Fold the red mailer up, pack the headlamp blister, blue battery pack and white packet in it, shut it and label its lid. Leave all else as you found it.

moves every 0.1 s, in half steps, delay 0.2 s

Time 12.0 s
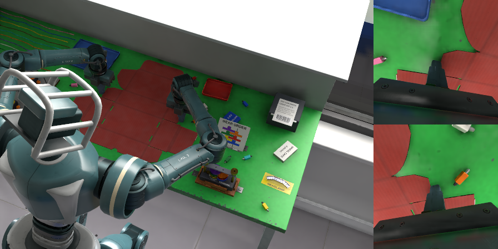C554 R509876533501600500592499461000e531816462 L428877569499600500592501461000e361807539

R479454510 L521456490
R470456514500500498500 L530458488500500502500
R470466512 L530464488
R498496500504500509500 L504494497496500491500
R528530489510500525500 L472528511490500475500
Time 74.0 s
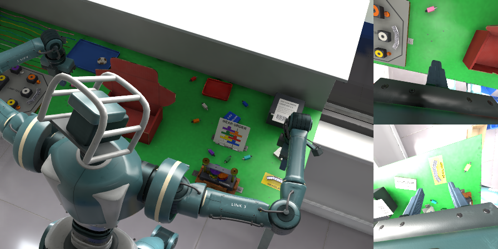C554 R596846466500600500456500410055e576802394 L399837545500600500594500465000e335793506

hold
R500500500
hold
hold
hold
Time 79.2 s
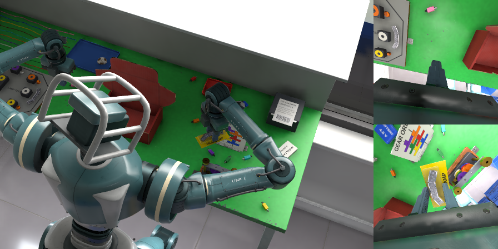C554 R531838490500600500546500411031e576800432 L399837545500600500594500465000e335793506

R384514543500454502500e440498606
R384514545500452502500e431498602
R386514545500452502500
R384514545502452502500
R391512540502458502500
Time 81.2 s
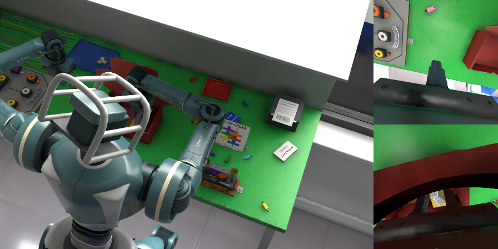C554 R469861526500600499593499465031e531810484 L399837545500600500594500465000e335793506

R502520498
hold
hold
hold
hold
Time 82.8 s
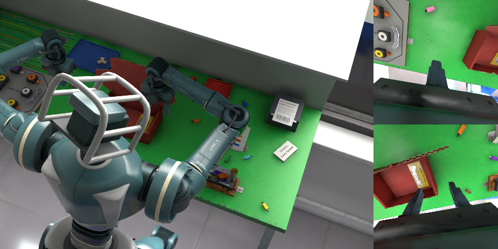C554 R487840518500600501591500458058e550798473 L399837545500600500594500465000e335793506

R623492496498514498505
R619494528498514498500
R612496549500512500504
R613498561500512500500
R611500565500512498504
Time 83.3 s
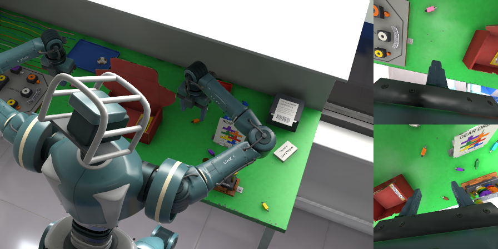C554 R521838513500600500584500445068e566799455 L399837545500600500594500465000e335793506

R610502568500512498500
R603510565502510498500
R587540556502508498500
R567576543502506498500
R537608524500504498500
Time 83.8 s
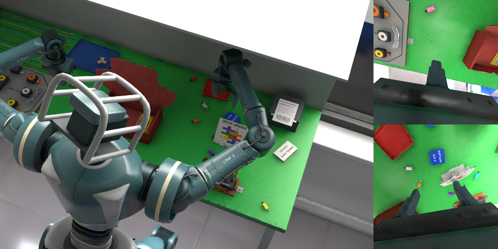C554 R550838529499600500578501437076e565799457 L399837545500600500594500465000e335793506

R512614510500502498503
R498578502
R498530502502500500500
hold
R500500500
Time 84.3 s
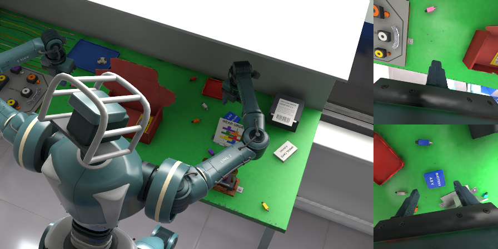C554 R559860534500600499575499434079e563808460 L399837545500600500594500465000e335793506

hold
hold
hold
R500534498
R499568496
R500576498
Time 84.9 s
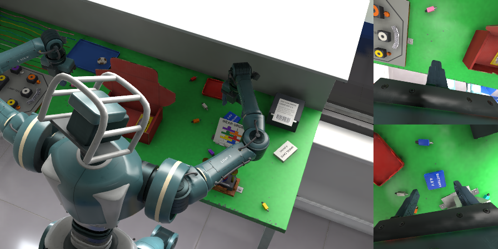C554 R559861535500600500575500434079e563808460 L399837545500600500594500465000e335793506

R500558500
R498532500
hold
hold
R500500500500500500496
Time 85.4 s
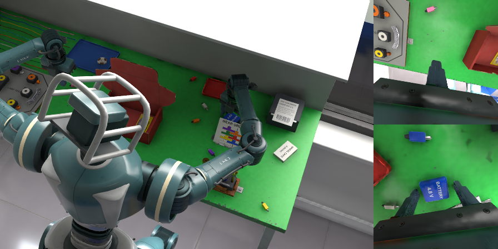C554 R559876534500600500575500434079e562814459 L399837545500600500594500465000e335793506

hold
hold
R500500500500500500496
hold
R500500500500500500496
hold
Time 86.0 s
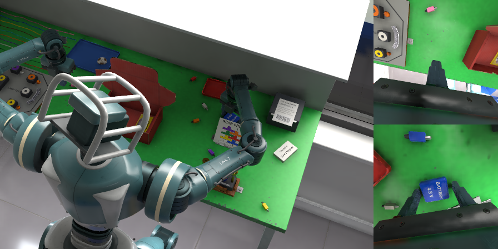C554 R559876534500600500575500434071e562815459 L399837545500600500594500465000e335793506

R500500500500500500496
hold
R500498500500500500496
hold
R500500500500500500496
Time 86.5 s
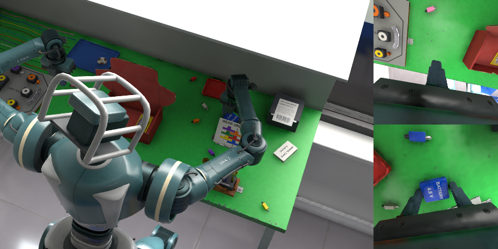C554 R559876534500600500575500434063e562815459 L399837545500600500594500465000e335793506

hold
R500500500500500500496
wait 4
R500496500
R500486500
R500442502
R500398502
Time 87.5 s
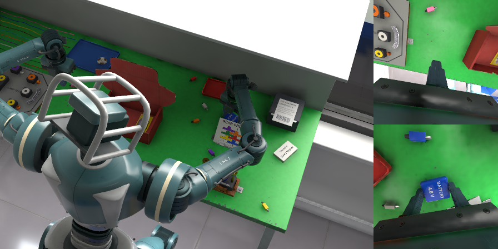C554 R559875534500600500575500434057e562814459 L399837545500600500594500465000e335793506

R500374500
R495374495
R475384486500496500500
R450404472500494500500
R423440455500492500500
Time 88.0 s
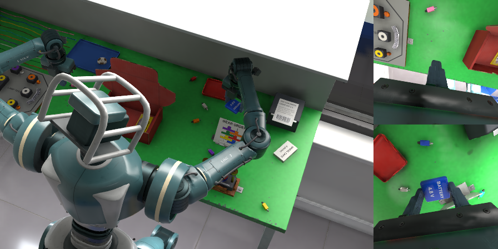C554 R559851534500600500575500434057e564804459 L399837545500600500594500465000e335793506

R402474442498490500500
R393496436498488500500
R391502434498488502500e509500484
R389504435498488502500 Le500500500
R387504439498488502500
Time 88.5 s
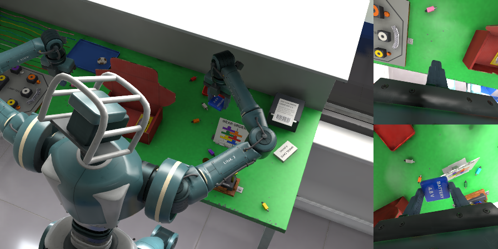C554 R541837524501600500580500440057e567799455 L399837545500600500594500465000e335793506

R384508452498486502500
R380516467498486502500
R373518484500484502500
R374520498500482500500
R377522508500480500500
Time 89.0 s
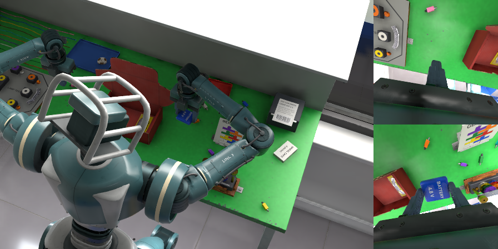C554 R509839508500600500587500450057e564799459 L399837545500600500594500465000e335793506

R384522511500482502500
R426514507500488502500
R474504503
hold
hold
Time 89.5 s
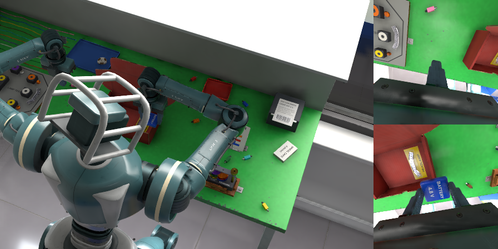C554 R481844509500600500593500464057e546800476 L399837545500600500594500465000e335793506

R464506527
R431512555
R413516570
R413514572
R408506575
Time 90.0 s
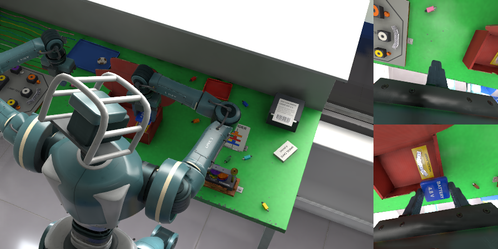C554 R473845515500600499593500464057e539800481 L399837545500600500594500465000e335793506

R408504577
R429540559
R459584534
R490614512
R504614499
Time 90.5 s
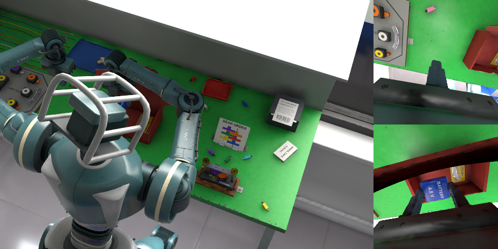C554 R452848532500600499593500464057e512801490 L399837545500600500594500465000e335793506

R505586495
R502552498502500500513
R502524500
hold
hold
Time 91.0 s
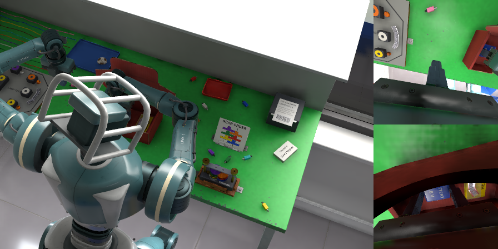C554 R449873534500600500593500464057e510813489 L399837545500600500594500465000e335793506

hold
hold
R500446500
R500392500
R508366497500502500500
R523376490
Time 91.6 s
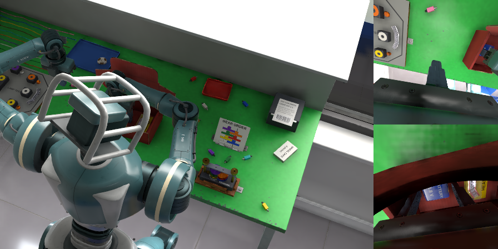C554 R450871534500600500593500464070e511812490 L399837545500600500594500465000e335793506

R557402476498506500500
R591434461498508500500
R613464451500512500500
R621482448500512500500e617504453
R622492446498512498500e612512443
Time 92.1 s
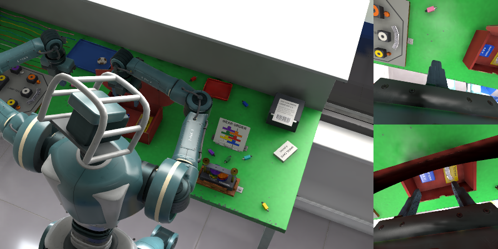C554 R460843529500600500592501461070e523797488 L399837545500600500594500465000e335793506

R624494445498512498500
R624494445498512498500
R623494448498512500500
R625496451498512500500
R628496457498512500503
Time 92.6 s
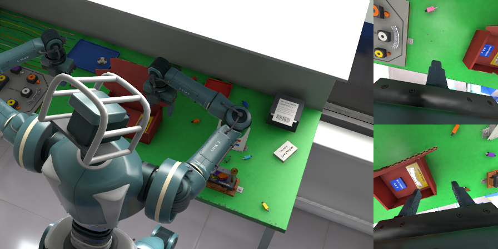C554 R489839516500600501588500452070e552798472 L399837545500600500594500465000e335794506

R630496467498512500500
R630498477498510498500
R631498485500508498500
R632498487500508498500
R634500486500510500500e524494431
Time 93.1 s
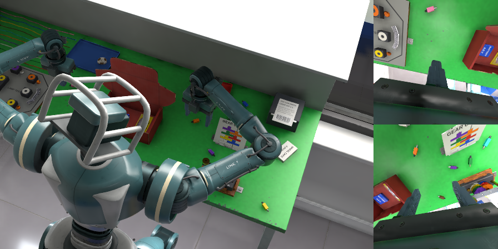C554 R526838505499600500582500442073e571800448 L399837545500600500594500465000e335794506

R634500488500510500500
R634498488500508498500
R634500488500508498500
R632500489500510498500
R632498487500510498500
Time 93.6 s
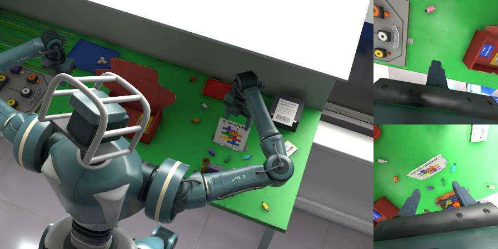C554 R561837502499600500577501436073e577800431 L399837545500600500594500465000e335793506

R634498488500508498500
R630506489500508498500
R610538491502508498500
R584574493502506498500
R548608497
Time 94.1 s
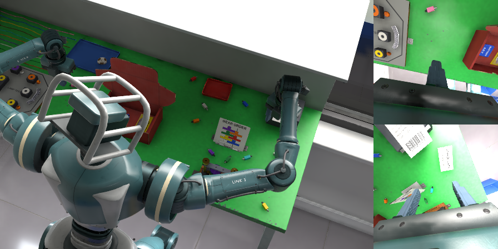C554 R595837498499600500571500430073e577800428 L399837545500600500594500465000e335793506

R518618501
R500582502
hold
R498502502
hold
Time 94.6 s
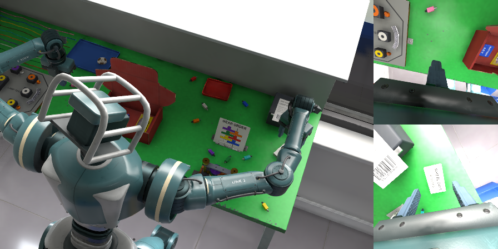C554 R607861497500600500570500428073e577808428 L399837545500600500594500465000e335793506

R500506500
R497534496500498500500
R499564492500496500500
R499572494
R500558500
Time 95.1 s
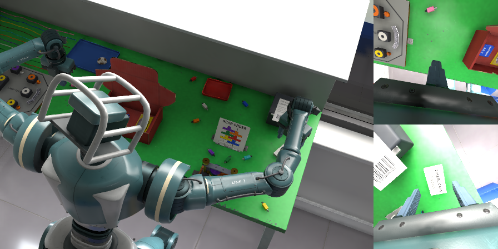C554 R607863497500600500570500428073e577809428 L399837545500600500594500465000e335793506

R498534502
hold
hold
R502498500500500500496
hold
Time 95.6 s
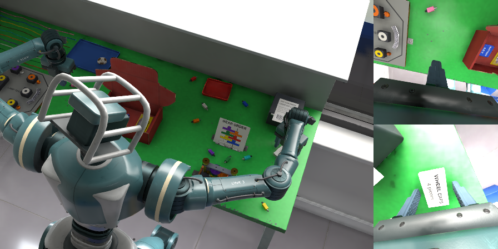C554 R607876496500600500571500429073e577813428 L399837545500600500594500465000e335793506

hold
R500500500500500500496
hold
R500500500500500500496
hold
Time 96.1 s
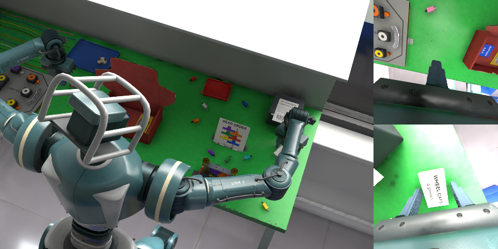C554 R607875496500600500571500429065e577813428 L399837545500600500594500465000e335793506

R500500500500500500496
hold
R500500500500500500496
hold
R500500500500500500496
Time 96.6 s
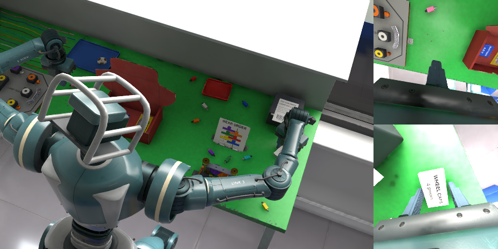C554 R607875496500600500571500429057e577813428 L399837545500600500594500465000e335793506

hold
R500500500500500500496
hold
R500500500500500500496
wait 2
R500496500
R500484500
R500442500
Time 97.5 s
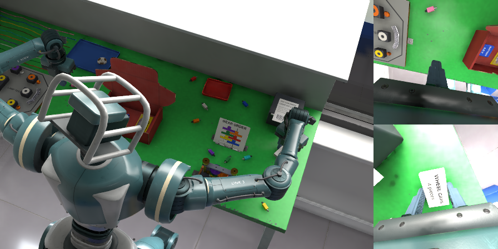C554 R607875496500600500571500429049e577813428 L399837545500600500594500465000e335793506

R500398500
R498374500
R492374501e503452504
R470384503498498500500
R440404507498494500500
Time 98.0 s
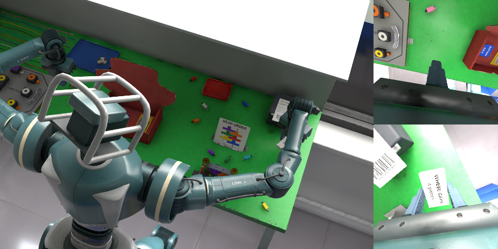C554 R607857496500600501571500429049e577807427 L399837545500600500594500465000e335793506

R408442510500492500500
R386474512500490502500
R374494512500488502500
R371500515500488502500
R371502515498488502500
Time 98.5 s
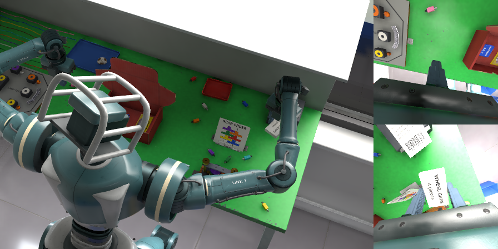C554 R589837498501600500575500433049e578800426 L399837545500600500594500465000e335793506

R371502515498488502500
R370504513500488502500e491496538
R370504513500488502500e488492545
R372506513500488502500
R373508515500488502500
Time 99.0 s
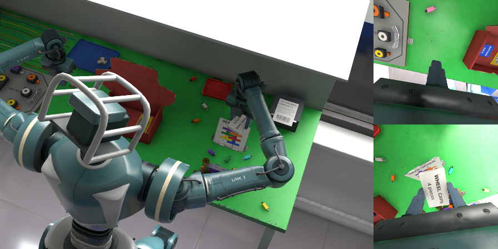C554 R556837502501600500581500442049e576801432 L399837545500600500594500465000e335793506

R372510513500488502500
R372512513500486500500
R374514512500488500500
R374516512500488500500
R374514512500488502500
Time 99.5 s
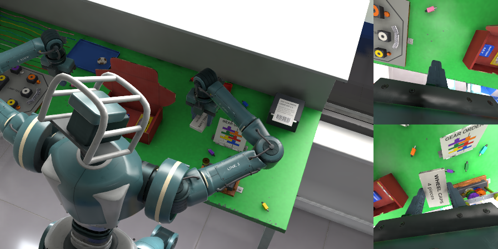C554 R522839505500600500587500451049e570800449 L399837545500600500594500465000e335793506

R372514513500488502500
R375514514500488502500
R384512513500488500500
R424508507
hold
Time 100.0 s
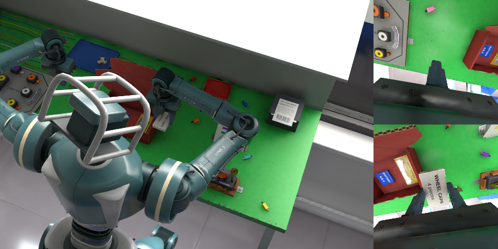C554 R489843508500600500592500461049e553801471 L399837545500600500594500465000e335793506

hold
R502500500500500502500
R495500507
R475506543
R453518579
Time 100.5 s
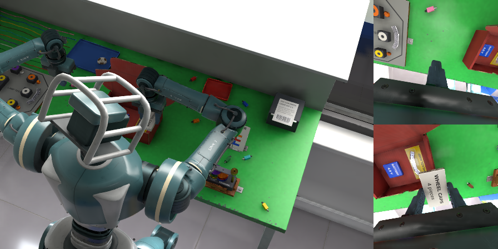C554 R480844509500600500593500464049e546802477 L399837545500600500594500465000e335793506

R445540591
R453566577
R478598538
R500618502
R508598488
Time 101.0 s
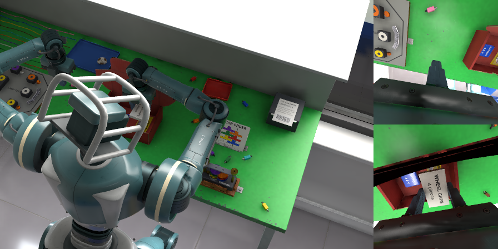C554 R470849524500600499593500464049e531804485 L399837545500600500594500465000e335793506

R503560493500500500513
R500526498
hold
hold
hold
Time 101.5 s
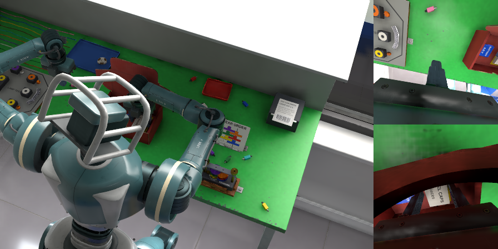C554 R469872526500600500593500464061e531814484 L399837545500600500594500465000e335793506

hold
R500448500 L554500482500502500500
R502398500500500500497 L607498463500506500500e557462555
R512374498 L634498452500508502500e579452569
R527386489500500500492 L622500456500506500500e586458562
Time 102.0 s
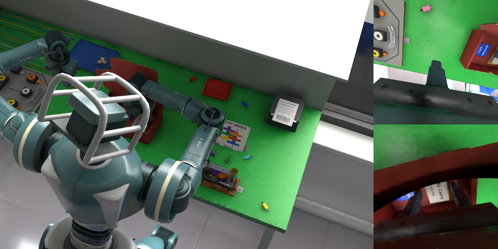C554 R469865526500600500593500464062e531813484 L406837543500600500593500464000e337792508

R556410474 L578502472
R584436461500502500491 L530500488
R603464451
R611480448498502500491
R615490449
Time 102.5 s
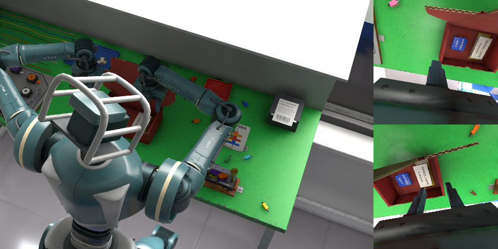C554 R483841520500600501593500463044e542800479 L427837535500600500592500461000e353784520

R617490453498502500489
R619492462
R621494472500502498486e560498416
R623494486e547496423 Le502500502
R623496496500502498485e535496435
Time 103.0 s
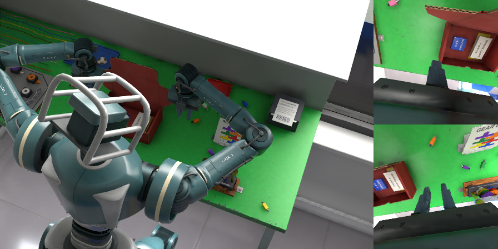C554 R514838508499600501593501462020e564800459 L427837535500600500592500460000e353784520

R624498502
R617496506500502500500
R574498503
R527500501
R502500502500500498500
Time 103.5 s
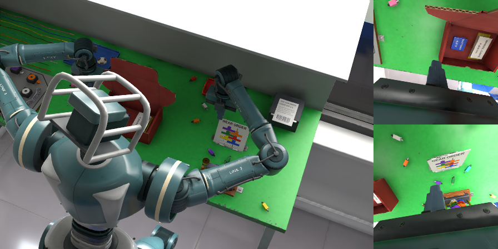C554 R542837507500600500592501461000e574800441 L427837535500600500592500460000e353784520

hold
B499501500
B496505501
B490512503
B483520505
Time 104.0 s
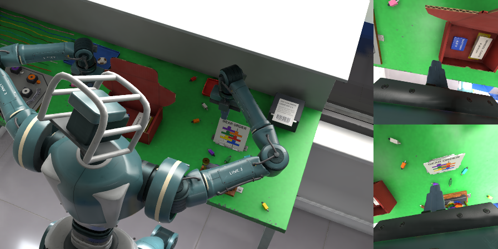C554 R546837507500600500592500460000e574800440 L426837535500600500592500460000e353784520

B476526507
B472530508
B472531508
B474530507
B477526506
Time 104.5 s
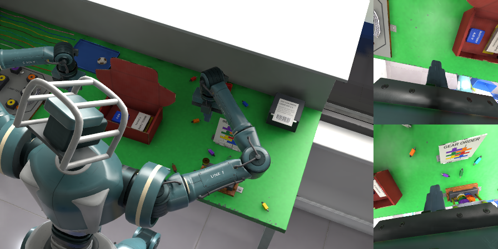C554 R528837504500600500593500463000e560800438 L408837529500600500593500463000e337784514

B482520505
B489512503
hold
hold
hold
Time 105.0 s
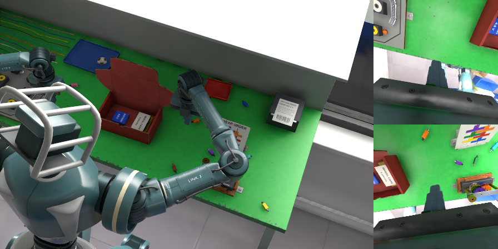C554 R513836501500600500593500464000e544800435 L393837524500600500593500464000e320784506

hold
hold
hold
R493486518495528509500 L518492519491466495510
R486474535493558516500 L533484537480432491514
R484468546491570520500 L541482550476416490500
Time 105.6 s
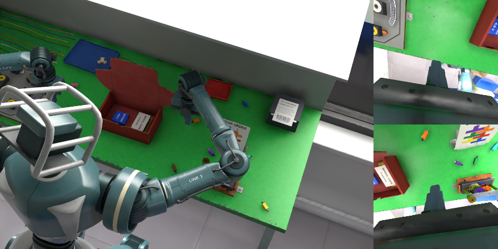C554 R514837501500600500593500464000e544800435 L393837524500600500593500464000e320784506

R484466546491570520500 L543482549476414490508e529492517
R484464546491570520500 L543480547476416490500e529490515
R484466546491572520500 L545480549476416488507e527494514
R484468546491570520500 L543482549476416488500e523500512
R484466548491570520500 L544480551478416490507e522496510
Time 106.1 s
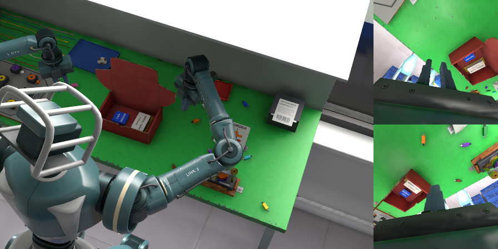C554 R510828512482598498557508418000e539798445 L403832536515598484594491534020e328782511

R484464548491570520500 L549480558478418490500
R484466550491572520500 L557486567477424486504
R484468550491570520500 L564502574483450483500
R488468547493566518500 L564516572491478483500
R493480530496542511500 L543516547498494488500
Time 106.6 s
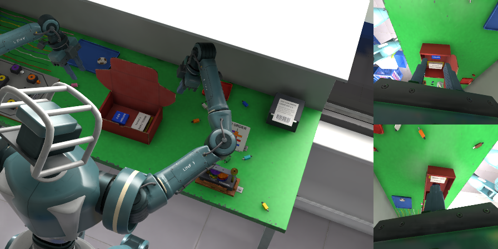C554 R505820524465593507495505400000e535795451 L416828551538591483545498589038e335782514

R498492511499516504500
hold
hold
R500502500500500500500
hold
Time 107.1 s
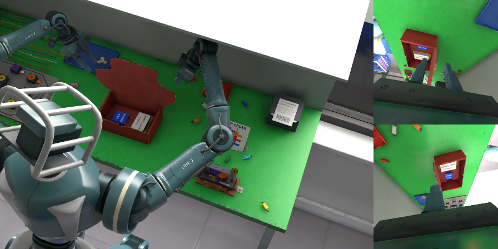C554 R504815531460591515464500407000e533793453 L425830561547587483535499594038e344786518

R486496513 L508510501498500500500
R464490537 L520528500494500501500
R443486555500498500500 L528544497492500503497
R433486557 L525548493
R427488548 L521536492500498500483
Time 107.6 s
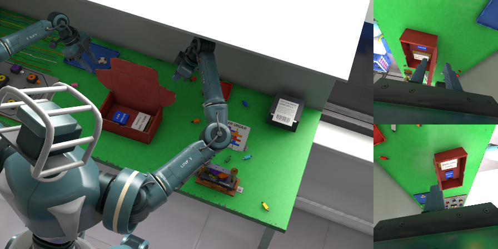C554 R500814534460591515464500407000e530792457 L427832561547587482535500594038e346787519

R422494538 L511522494
R419498533 L504508497500500500474
R416498529
R416498529
R417500527
